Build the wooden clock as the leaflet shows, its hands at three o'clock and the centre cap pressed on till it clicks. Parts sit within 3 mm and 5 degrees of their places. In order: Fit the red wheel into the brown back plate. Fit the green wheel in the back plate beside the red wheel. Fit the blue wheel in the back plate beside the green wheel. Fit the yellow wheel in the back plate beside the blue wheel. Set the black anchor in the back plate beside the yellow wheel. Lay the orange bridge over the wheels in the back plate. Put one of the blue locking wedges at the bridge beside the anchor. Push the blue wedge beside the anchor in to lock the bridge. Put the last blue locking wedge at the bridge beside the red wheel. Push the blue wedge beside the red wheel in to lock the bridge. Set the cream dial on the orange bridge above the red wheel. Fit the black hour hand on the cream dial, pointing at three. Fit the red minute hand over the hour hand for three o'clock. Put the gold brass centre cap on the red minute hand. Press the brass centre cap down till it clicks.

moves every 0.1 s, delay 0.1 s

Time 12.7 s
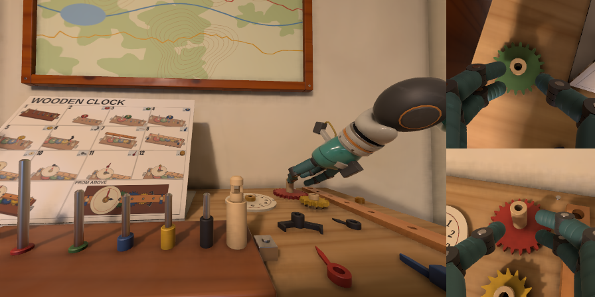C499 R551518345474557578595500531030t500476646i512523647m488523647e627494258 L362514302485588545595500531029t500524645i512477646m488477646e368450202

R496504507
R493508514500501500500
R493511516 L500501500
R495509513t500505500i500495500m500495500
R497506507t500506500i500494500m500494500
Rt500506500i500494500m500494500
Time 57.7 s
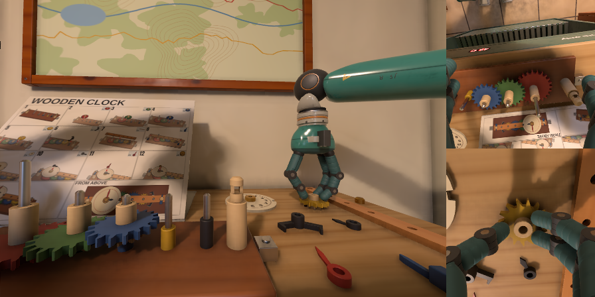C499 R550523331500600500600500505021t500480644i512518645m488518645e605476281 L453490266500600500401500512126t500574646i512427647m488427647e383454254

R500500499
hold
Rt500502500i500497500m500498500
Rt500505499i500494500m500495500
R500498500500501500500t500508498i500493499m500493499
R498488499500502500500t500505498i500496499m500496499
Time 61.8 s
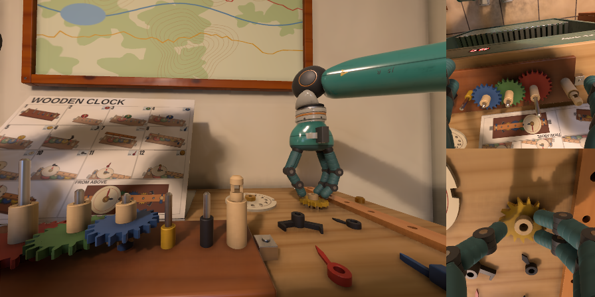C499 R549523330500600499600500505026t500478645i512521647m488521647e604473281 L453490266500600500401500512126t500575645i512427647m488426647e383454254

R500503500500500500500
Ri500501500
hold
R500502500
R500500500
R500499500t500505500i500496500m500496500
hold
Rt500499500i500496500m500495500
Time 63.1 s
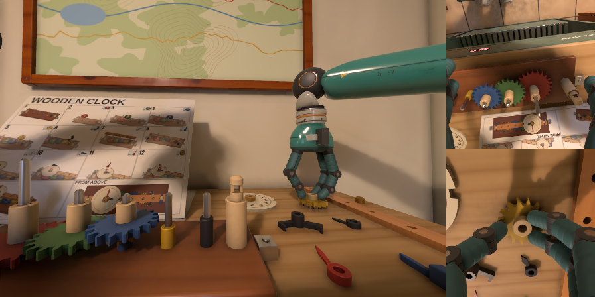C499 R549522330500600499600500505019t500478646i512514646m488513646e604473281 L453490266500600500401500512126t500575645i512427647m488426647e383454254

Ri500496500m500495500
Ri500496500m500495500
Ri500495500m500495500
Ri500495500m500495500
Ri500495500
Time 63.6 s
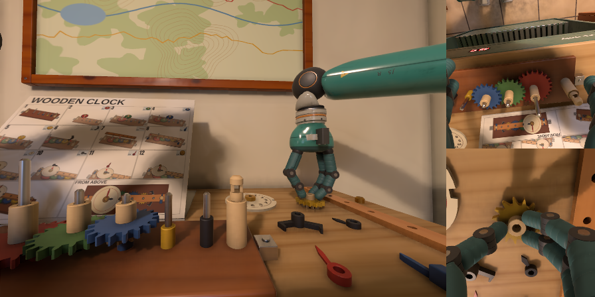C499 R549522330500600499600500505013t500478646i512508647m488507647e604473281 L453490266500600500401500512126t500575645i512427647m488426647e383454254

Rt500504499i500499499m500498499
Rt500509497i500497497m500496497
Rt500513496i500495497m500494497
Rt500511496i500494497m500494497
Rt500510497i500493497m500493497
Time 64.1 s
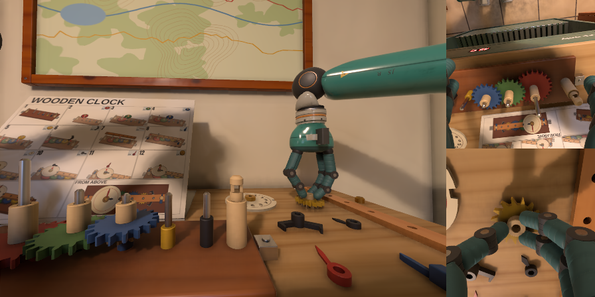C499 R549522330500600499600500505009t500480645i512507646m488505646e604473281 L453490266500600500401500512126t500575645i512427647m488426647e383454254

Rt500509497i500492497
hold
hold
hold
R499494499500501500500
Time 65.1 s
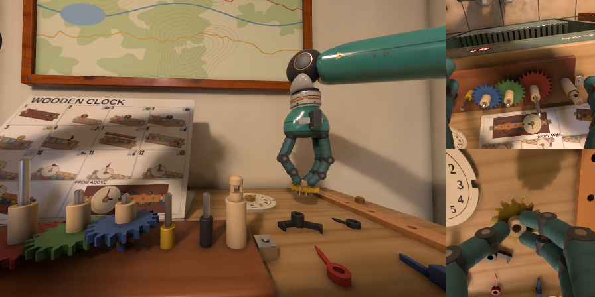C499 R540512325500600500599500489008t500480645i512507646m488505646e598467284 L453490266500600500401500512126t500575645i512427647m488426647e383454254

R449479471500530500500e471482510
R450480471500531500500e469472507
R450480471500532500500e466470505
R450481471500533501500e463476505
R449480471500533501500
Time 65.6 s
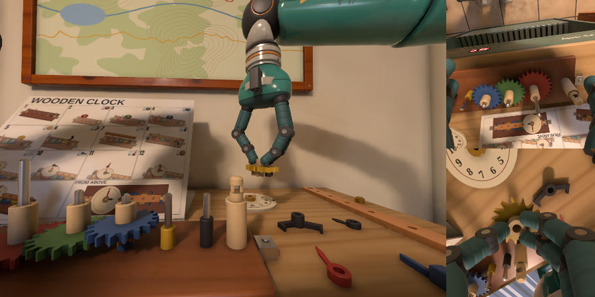C499 R513500309501600500578499437008t500480645i512507646m488505646e581454288 L453490266500600500401500512126t500575645i512427647m488426647e383454254

R449480471499532501500
R451484471500530501500
R453494472500526500500
R464507479500521500500
R481520489500514501500
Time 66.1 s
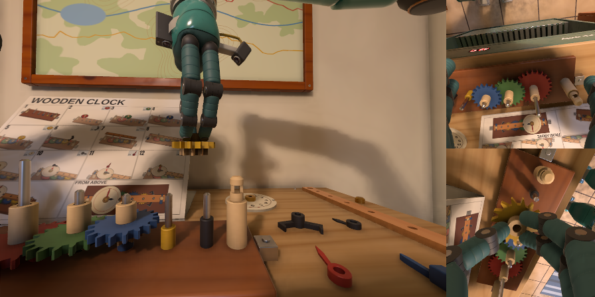C499 R487494294501600500535499406008t500480645i512507646m488505646e559447288 L453490266500600500401500512126t500575645i512427647m488426647e383454254

R495521497500508501500
hold
R500502500
hold
hold
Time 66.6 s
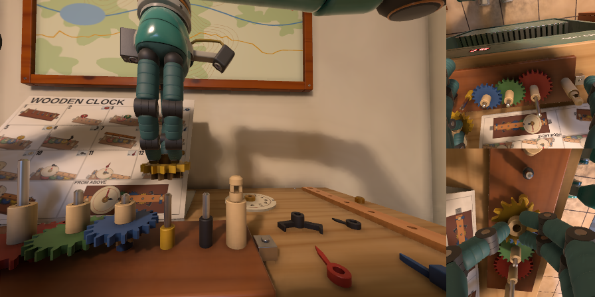C499 R484500292500600500524500403008t500480645i512507646m488505646e558449288 L453490266500600500401500512126t500575645i512427647m488426647e383454254

R502505498498500499500
R504510495496500499500
R503510495497500499500
R502508498498500499500
R501507500
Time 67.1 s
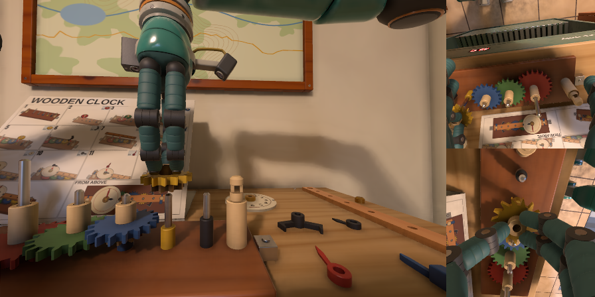C499 R485503291502600496524496403008t500480645i512507646m488505646e559451289 L453490266500600499401500512126t500575645i512427647m488426647e383454254

R500507500
R500504500
hold
hold
R500509500
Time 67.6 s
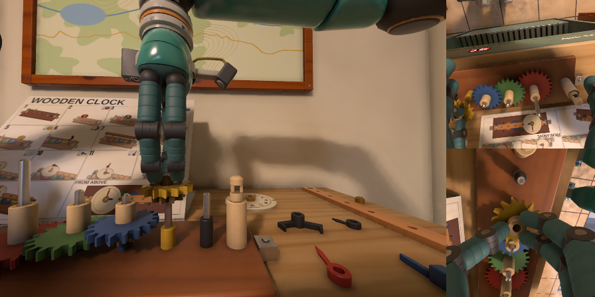C499 R485506291502600495524495403008t500480645i512507646m488505646e559452290 L453490266500600500401500512126t500575645i512427647m488426647e383454254

R500517500
R500515500
R500509500500501501500
R500505500500504500500
R500502500500507500500
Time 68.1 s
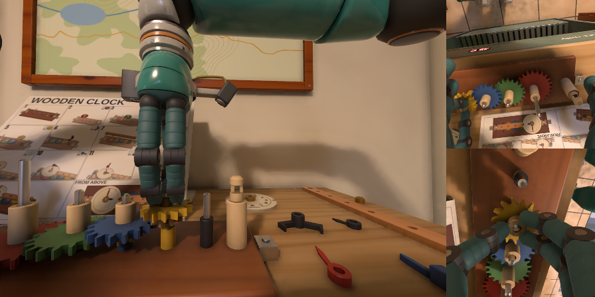C499 R485512291502600495523495403008t500480645i512507646m488505646e559455291 L453490266500600500401500512126t500575645i512427647m488426647e383454254

R499502500500511500500
R500503500500515500500
R500503500500517500500
R499503500500516500500
R499502500500513500500
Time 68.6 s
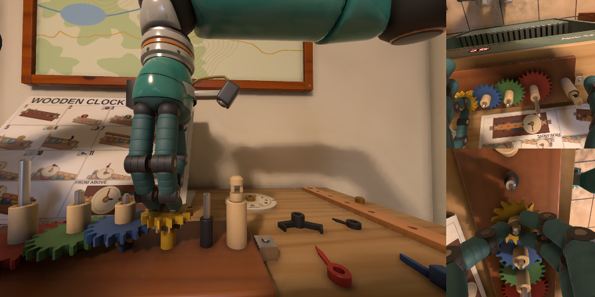C499 R485513291501600495495495400008t500480645i512507646m488505646e559455290 L453490266500600500401500512126t500575645i512427647m488426647e383454254

R499502500500509500500
R500501500500505500500
hold
hold
Rt500506498i500494497m500495498
Rt500502499i500498499m500498499
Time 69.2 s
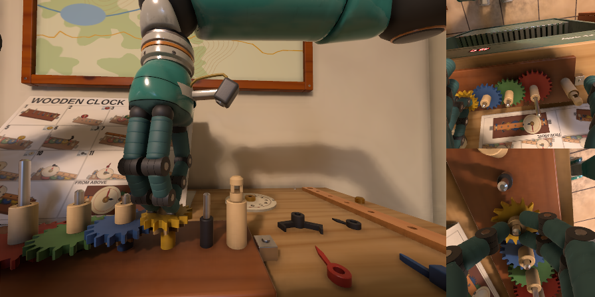C499 R485514291500600495487495401008t500480645i512507646m488505646e560455290 L453490266500600500401500512126t500575645i512427647m488426647e383454254

Rt500499500i500501500m500501500
R500500500t500498500i500502500m500502500
Rt500497500i500504500m500504500
Rt500496500i500504500m500504500
Rm500504500
Ri500502500
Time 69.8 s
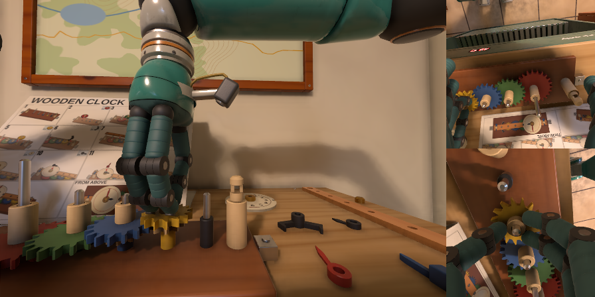C499 R485514291500600495487495401017t500476645i512511646m488509646e560455290 L453490266500600500401500512126t500575645i512427647m488426647e383454254

Rm500501500
hold
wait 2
R500498500
R501488500500499500500
R505477501501497500500t500501500i500506500m500506500
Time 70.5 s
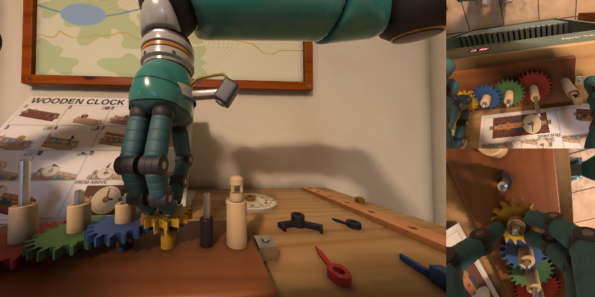C499 R485513291500600495487495401020t500475645i512512646m488511646e560455290 L453490266500600500401500512126t500575645i512427647m488426647e383454254

R518470503501489501500t500502500i500507500m500508500
R534470506500481501500t500504500 L502500501t500495501i500503500m500504500
R548479508500474501500 L512502506t500487501i500511500m500512500
R556490509500470501500t500503501 L523504513t500487500i500511499e518492517
R559497510501467501500m500501500 L536507521t500490499i500510499m500510499e530491527
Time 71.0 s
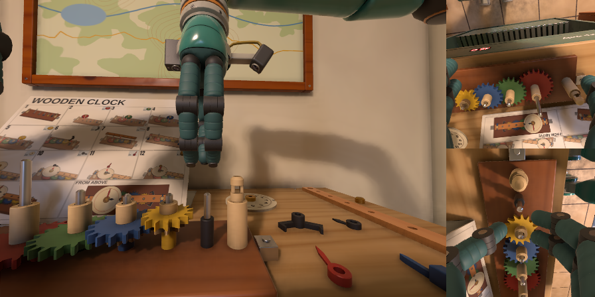C499 R501500293500600496519496402023t500478645i512519646m488518646e579451287 L456490268500600499401500513115t500567646i512434647m488435647e387453258

R559499510501465501500 L546508526t500494499i500510499m500510499e541497536
R558499510501463500500 L551509529t500495500i500512500m500511500e547502538
R558498509501462500500e547507478 L553509530t500495500i500512500m500512500e550503533
R558499509501463500500 L553510530t500494500i500513497m500512498e550504528
R558498509501463500500 L553509530t500492500i500512493m500512494e551503523
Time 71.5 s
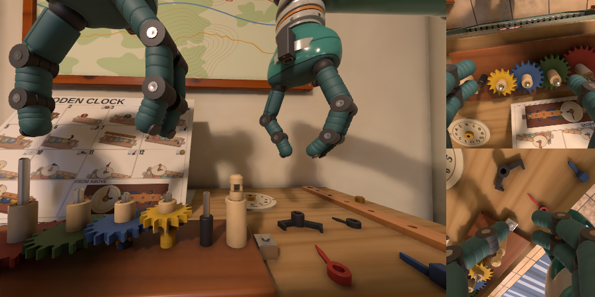C499 R533498299500600498576499435022t500480646i512519646m488519646e606456276 L482495282499600499401500512088t500556646i512451646m488451647e413453276

R558500509501464500500 L553510530t500492500i500514487m500513488e551505519
R558498510501466500500 L553510531t500491499i500512487m500512486e553506515
R557498509501470500500 L554510531t500491495i500511491m500510490e554504510
R553499508500474500500 L553511530t500491491i500510496m500510495e555504506
R543499506501481499500 L552513529t500490488i500506499m500509499
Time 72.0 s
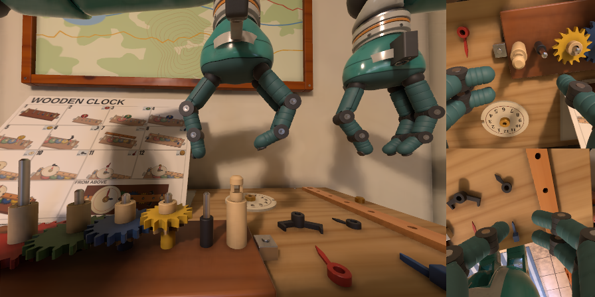C499 R564498304499600499600501490022t500480646i512519646m488519646e624459260 L511501299499600499401499512055t500543643i512471631m488470631e443455283

R530500505501488499500 L548520528t500489489i500505500m500506500
R516500503 L539532523t500490493i500503500m500504500
R505500501 L527542517t500492496
L514540509t500494499
L504533503500500499500t500495500i500501500
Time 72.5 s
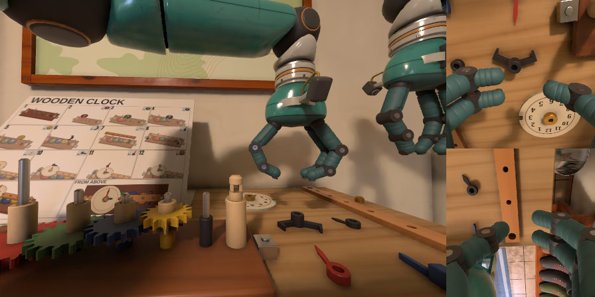C499 R576498305500600500600500505022t500480646i512519646m488519646e627459255 L532517310499600499401499512032t500528629i512478631m488478631e463465283

L500518501t500495499m500501499
Lt500495499i500502499m500503499
L500500500t500500499i500501500m500501500
Lt500500501i500500501m500499500
Lt500501501i500499501
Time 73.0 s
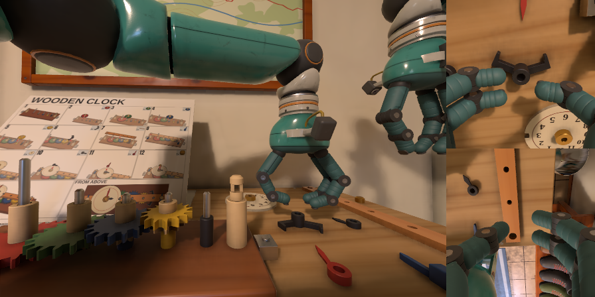C499 R576497305500600500600500505022t500480646i512519646m488519646e627459255 L532523311500600499401500512027t500523629i512479631m488479630e463468283

hold
R500500500500499500500
hold
Li500500499
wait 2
Rt500497501i500503501m500503501
Rt500484504i500516504m500516504
Rt500467504i500535504m500531504
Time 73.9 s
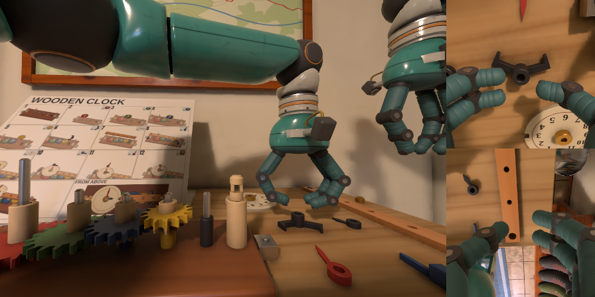C499 R576497305500600500600500506026t500478646i512521647m488521647e627459255 L532523311500600499401500512027t500523630i512479630m488478630e463468283

Rt500454500i500542501m500545501
Rt500463497i500539497m500536498
Rt500479496i500525495m500526495
Rt500489496
Rt500495498i500504498
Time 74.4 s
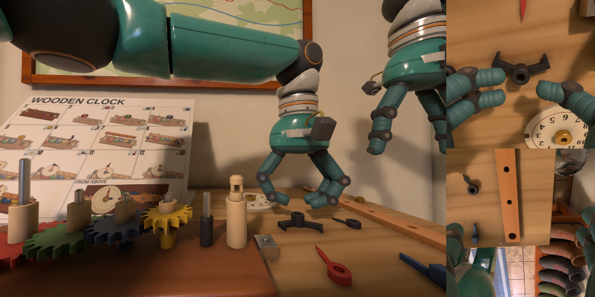C499 R576497305500600500600500506126t500428647i512573647m488571647e627459255 L532523311500600499401500512027t500523630i512479630m488478630e463468283

hold
hold
L500506500e498499500
L499514500501500499500e496504501
L499517500e496508501
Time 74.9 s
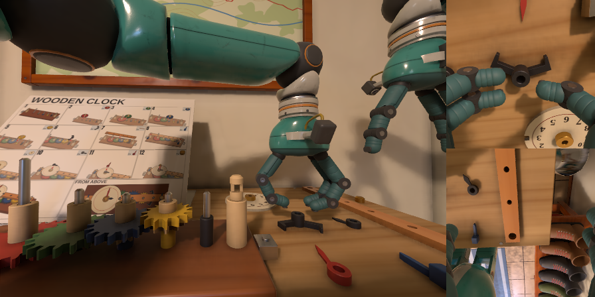C499 R576498305500600500600500506126t500425645i512574646m488574646e627459255 L532526311500600500401500512027t500523630i512479630m488478630e462469284

L499514500
L500509499
hold
L500502500i500500501
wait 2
L500501500
L500499499i500499501
hold
L500499500t500500501i500500501m500501500
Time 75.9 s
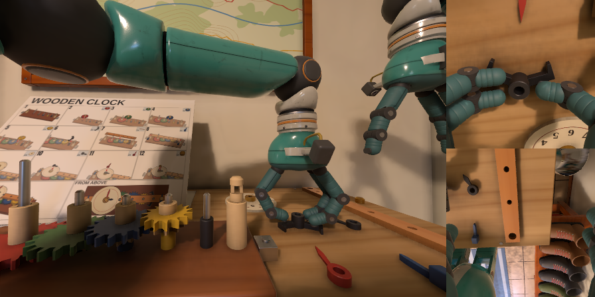C499 R576498305500600500600500506126t500425645i512574646m488574646e627460255 L532530311501600500401501512027t500523629i512479630m488478630e461471284

Lt500495500i500505500m500505500
hold
Li500505500m500505500
Lt500497500i500505500m500505500
Li500505500m500505500
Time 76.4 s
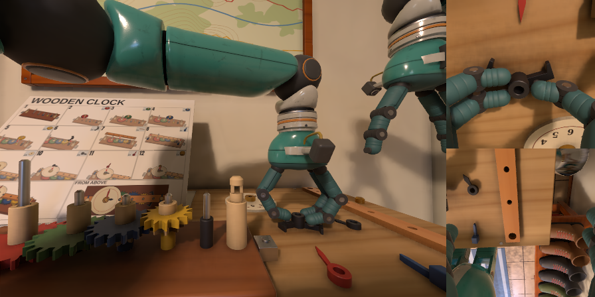C499 R576498305500600500600500506126t500425645i512574646m488574646e627459255 L532530311501600500401501512016t500518630i512484631m488484630e462471284

Lt500497500i500505500m500505500
Lt500501500i500505500m500500501
Lt500500499i500500499m500501500
Lt500498498i500501499m500502499
Rt500501500i500499500m500499500 Lt500497498i500500499
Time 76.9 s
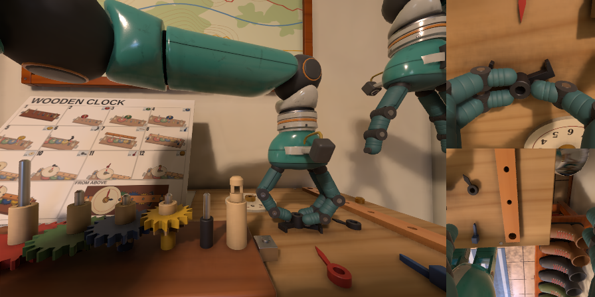C499 R576498305500600500600500506126t500425645i512574646m488574646e627459255 L532530311501600500401501512013t500517629i512488630m488487631e462471284

R499506504t500509500i500490500m500490500 Lt500497499i500501500m500503499
R497514509t500512500i500487500m500488500
R494525516t500511500i500488500m500489500 L500493500500501500500
R492535523t500508500i500489500m500489500 L500482500500503500500m500503498
R491541526t500506500i500488500m500489500 L497470498500511500500i500502499
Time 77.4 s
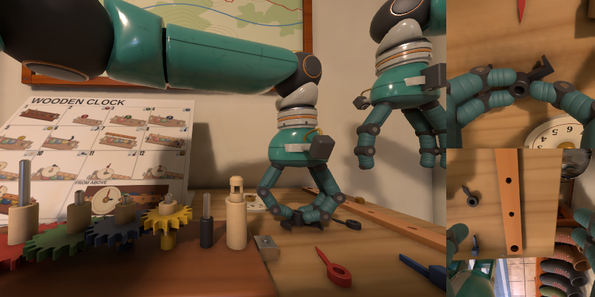C499 R573508312500600500600500506103t500439646i512559647m488559647e625464260 L532526311501600500401501515011t500516629i512488631m488488631e462469284

R491542527t500506500i500488500m500489500 L491460495500522501500
R492535523t500506500i500488499m500489500 L482457492500530500500
R494527517t500507499i500488493m500488495 L475462488500534500500
R496516511t500508499i500488488m500488491 L468471485500535500500e467486502
R499507504t500509500i500488486m500487485 L465478482499536501500m500503499e463489501
